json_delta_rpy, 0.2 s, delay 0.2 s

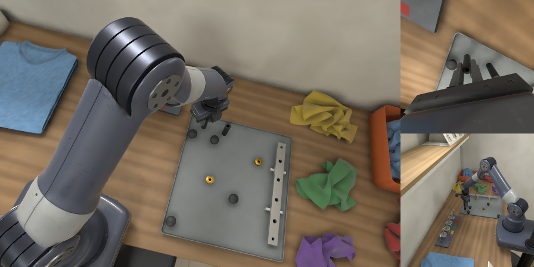R 505 -223 74, 0 0 -100, 72 -69 0, 19. Base. Camera 140 -228 812, 39 1 -92, 28 -95 11

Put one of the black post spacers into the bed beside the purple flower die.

{"arm": {"position": {"x": 7.5, "y": 44.1, "z": 41.5}, "grip": 0.10}}
